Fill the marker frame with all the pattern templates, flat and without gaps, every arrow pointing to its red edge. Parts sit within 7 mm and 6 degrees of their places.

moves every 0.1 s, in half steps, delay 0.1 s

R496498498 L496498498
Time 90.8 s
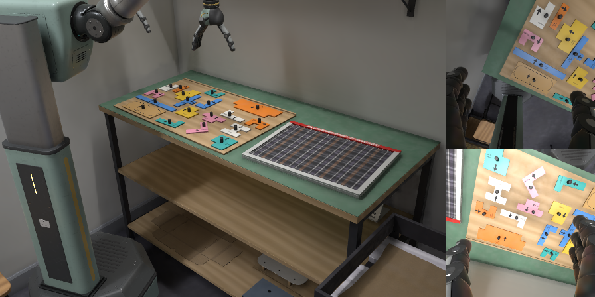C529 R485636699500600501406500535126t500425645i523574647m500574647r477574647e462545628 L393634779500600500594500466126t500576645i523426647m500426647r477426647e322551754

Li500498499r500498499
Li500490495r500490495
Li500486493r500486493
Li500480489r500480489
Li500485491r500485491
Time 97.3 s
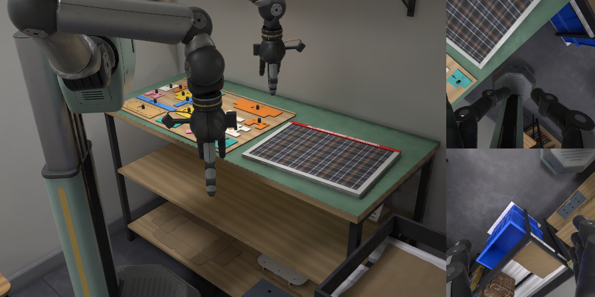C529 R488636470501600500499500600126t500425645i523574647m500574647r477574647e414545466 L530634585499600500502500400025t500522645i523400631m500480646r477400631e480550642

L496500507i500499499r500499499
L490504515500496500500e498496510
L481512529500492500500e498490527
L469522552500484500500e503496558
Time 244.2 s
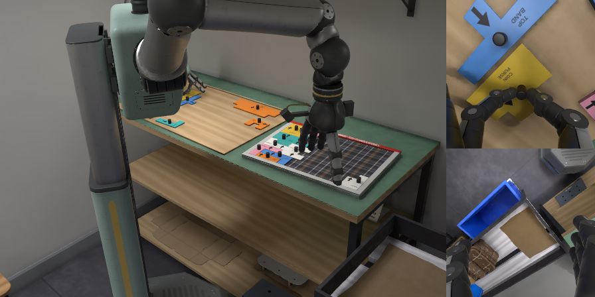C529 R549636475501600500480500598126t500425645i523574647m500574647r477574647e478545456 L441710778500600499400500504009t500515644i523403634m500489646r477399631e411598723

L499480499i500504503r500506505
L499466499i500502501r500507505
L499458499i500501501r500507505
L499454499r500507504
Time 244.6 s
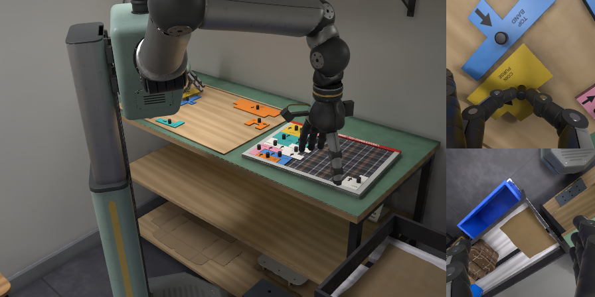C529 R549636475501600500480500598126t500425645i523574647m500574647r477574647e478545456 L441707778500600499400500504007t500514644i523411640m500489646r477407637e409597723

L499460499r500507504
L500476497
Li500499499r500506503
hold
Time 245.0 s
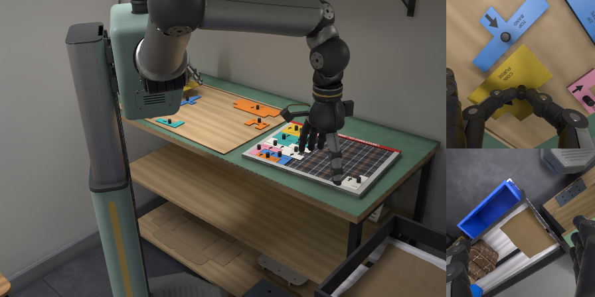C529 R548636475501600500480500598126t500425645i523574647m500574647r477574647e478545456 L441699778500600499400500504007t500514644i523412641m500489646r477415642e406596722

L499498499r500505502
L500496497
L506490486500504500500r500503501
L515486472500506500500
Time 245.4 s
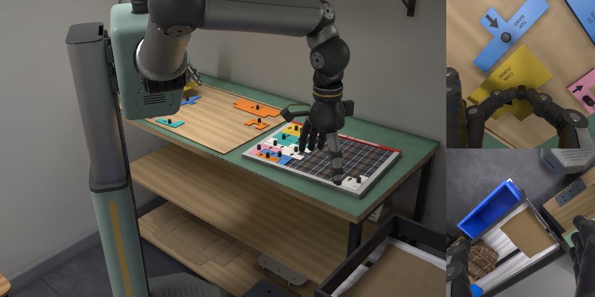C529 R549636475501600500480500598126t500425645i523574647m500574647r477574647e478545456 L441699778500600499400500504007t500514644i523415643m500489646r477420644e406596722

L531490448500512500500
L546494429501516499500e476500490
L559496411501520499500e479504492
L566496398499524499500e490504496
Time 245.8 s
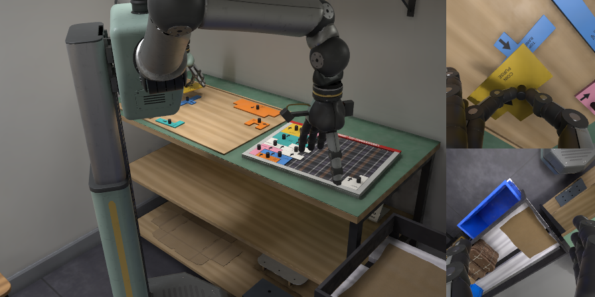C529 R549635475501600500480500598126t500425645i523574647m500574647r477574647e478545456 L448698768500600500401500513007t500514644i523415643m500489646r477422645e402595720

L569498393499526499500e501504501
L570498391499526499500
L570498391499526499500
L568498394499526499500
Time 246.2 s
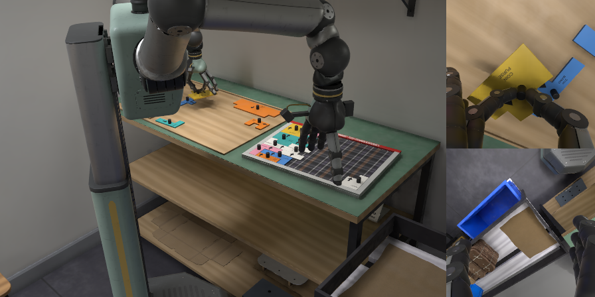C529 R549636475501600500480500598126t500425645i523574647m500574647r477574647e478545456 L463697746500600500405500532007t500514644i523415643m500489646r477422645e402596720

L568498394499524499500
L566498395499524499500
L568498394497526500500
L566498395497526500500
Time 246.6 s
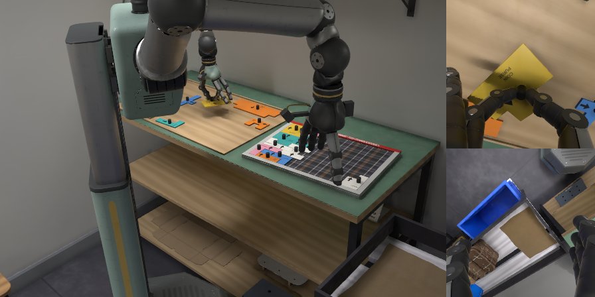C529 R549636475501600500480500598126t500425645i523574647m500574647r477574647e478545456 L479698723501600500413501549007t500514644i523415643m500489646r477422645e412596723

L566498395499526499500
L568496394499526499500
L566496395499524499500
L565498397499524499500e616508494
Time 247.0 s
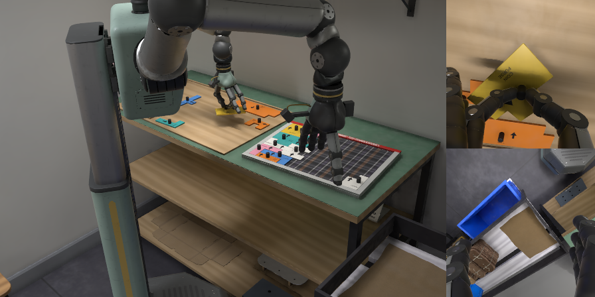C529 R549636475501600500480500598126t500425645i523574647m500574647r477574647e478545456 L495697700501600499425501566007t500514644i523415643m500489646r477422645e431599726

L565498397499526499500e623502485
L567496397499526499500
L566498398499526499500
L566498398499526499500
